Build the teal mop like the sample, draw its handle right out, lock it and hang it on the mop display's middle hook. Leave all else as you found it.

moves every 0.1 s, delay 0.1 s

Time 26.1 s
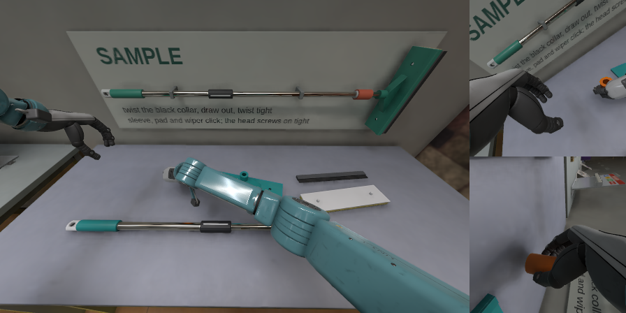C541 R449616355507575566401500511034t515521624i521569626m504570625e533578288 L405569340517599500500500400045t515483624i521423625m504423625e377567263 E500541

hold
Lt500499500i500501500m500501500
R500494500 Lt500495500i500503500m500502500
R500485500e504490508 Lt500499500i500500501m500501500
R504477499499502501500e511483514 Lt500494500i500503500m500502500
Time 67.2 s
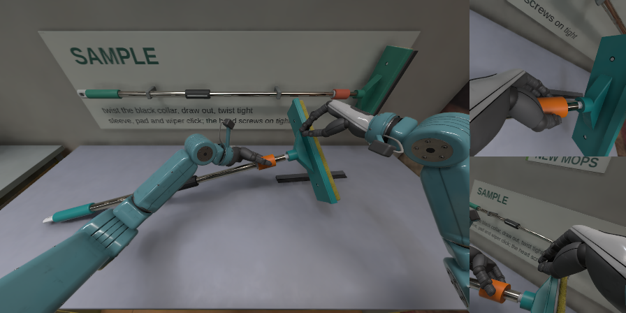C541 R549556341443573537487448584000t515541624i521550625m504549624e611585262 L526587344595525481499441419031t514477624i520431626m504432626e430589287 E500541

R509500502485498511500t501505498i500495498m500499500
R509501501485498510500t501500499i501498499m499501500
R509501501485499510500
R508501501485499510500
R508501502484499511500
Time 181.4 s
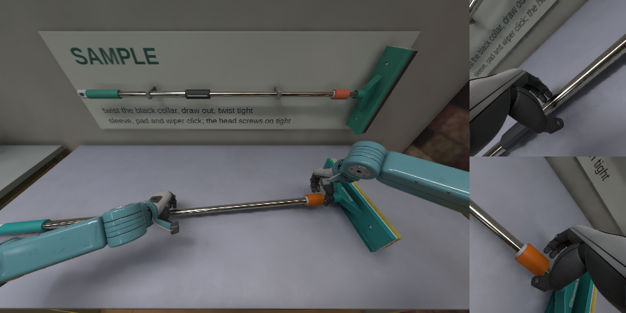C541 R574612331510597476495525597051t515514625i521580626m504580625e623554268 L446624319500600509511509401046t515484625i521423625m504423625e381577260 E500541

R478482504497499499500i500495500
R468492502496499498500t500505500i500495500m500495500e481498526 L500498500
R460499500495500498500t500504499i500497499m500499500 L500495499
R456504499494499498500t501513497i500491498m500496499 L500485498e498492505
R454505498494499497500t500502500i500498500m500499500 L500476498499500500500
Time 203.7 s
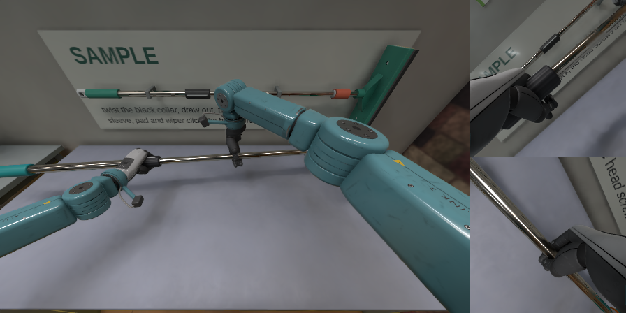C541 R502592348520580444493558581000t515551620i522553625m504547623e543541301 L428596354510576564488565425000t515451619i522451625m505465618e372565251 E500541

Re499498499
hold
hold
Lt512463471 E501499
E515492
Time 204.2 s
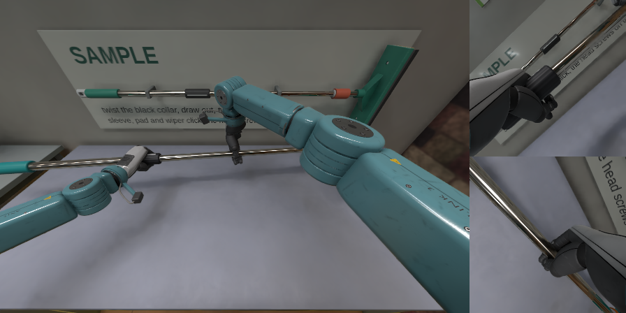C541 R502591349520581444493558581000t515551620i522553625m504547623e542541301 L428596355511576564488565425000t515451619i522451625m505465618e372565252 E500541

E540478
E572460
E603443
R500496501m501487492 Li495540470 E628429
E644420
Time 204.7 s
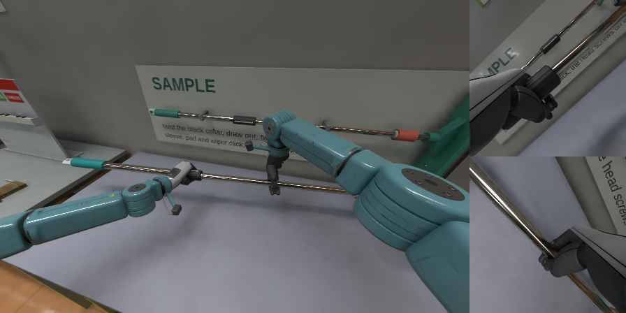C529 R549596336497581441526558577000t515551620i522553625m504547623e567545277 L483601371535576555460565436000t515451619i522450625m505465618e390570298 E523528

Rt506538467i496464475 Lt511464471i496539471 E650417
Rt505537468i496464476 Lt511465470m500507495 E645420
Rt504537468i496465477m500487493 Li497538471m499507496 E630428
Rt504536468i497466477 Lt511466470 E606441
Rt503535468 Lt510466470i498537471 E574459
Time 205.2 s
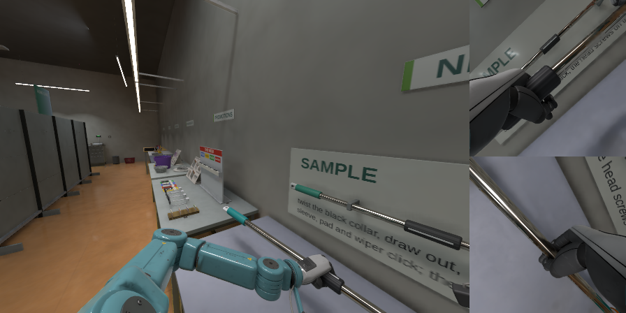C505 R610605273458581459572558539000t515551619i522553624m506547624e582555217 L585610343563576516426565481000t514452619i521451624m505466618e468580353 E566505

Ri497467477 L499501500t510466470i498535473m499506496
Rt502534469i498467478m498489493 Lt510466470i499534474m498505497
Rt502533469i498469479 Lt510467470i499533475
Rt501533469m497490494 Lt510467470i500532476m498504498
Rt500533469i499469480m497491496 Lt510467470m498503498
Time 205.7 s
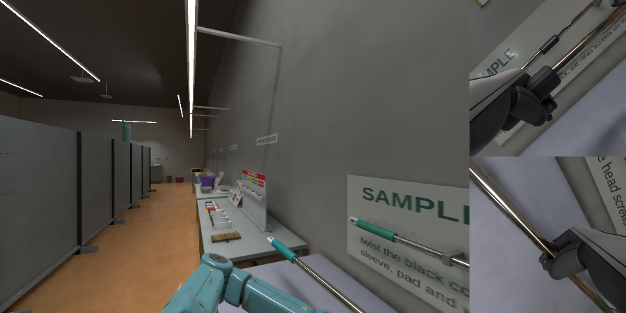C500 R615607258452581465576558529000t517550617i521553624m507545622e580556206 L600612330565576507424565492000t514454617i520453623m504468617e485581357 E574500

Rt499533469i499470480 Li501531477m498502498
Li501530477m498501498
Rt500535471i498469480 Lt510465472i500531477m500501499 B498500500
Rt500536472i498468480m497493497 Lt511464473i500532476 B488500500
Ri498468479m497493496 Li499533475m501501499 B473500500
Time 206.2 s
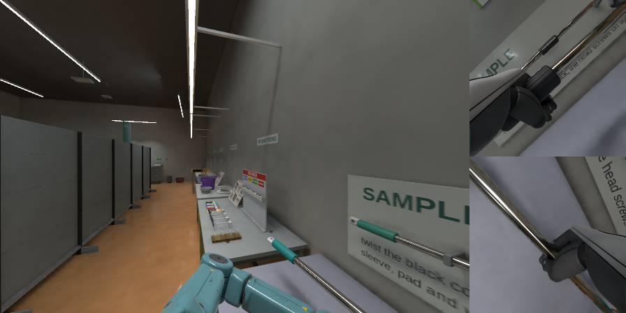C500 R615607258452581465576558529000t517549617i521552624m507544622e579556206 L600612330564576507424565493000t514454617i520453623m503468616e484581357 E574500

Rt500537473i497467479 L496499499501500499500t512463474i499534475 B458500500
Ri496467478m497492495 Li498534474m501502499 B449500499
Rt500538472i496466477m498492495 L498500500t513464474i498536472 B445500499
Rm498491494 Lt513464474 B447500499
Ri495465477m498490494 Li497537471m501504498 B455500500
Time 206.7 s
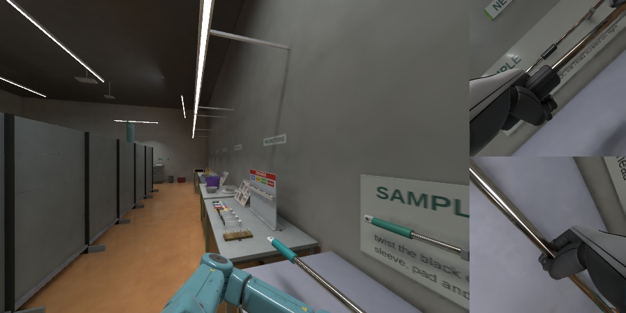C500 R615607258452581465576558529000t516551618i522553624m506546623e583556207 L600612330565576507425565493000t514452618i521453624m505467616e488581358 E574500

Rt502536473 Lt514464474m501504497 B467500500
Rt502536473 Li497538470 B482500500
Ri495464476 Lt514464474i496539469 B494500501
Rt502537473m500489493 B496500503
B490501507
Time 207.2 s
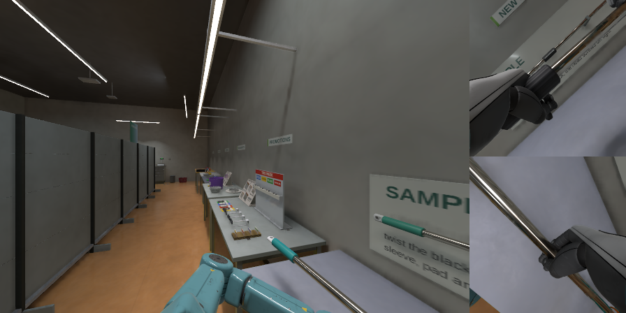C500 R615607258452581465576558529000t515552618i522553624m505546623e579556206 L600612330565576507424565493000t514451619i521452624m505466617e485581357 E574500

Ri494463476 Li496540468 B481501511
Lt515465474 B473501515
R499496501502499498500 B467501519
Ri494463475 B462501522
B456501525
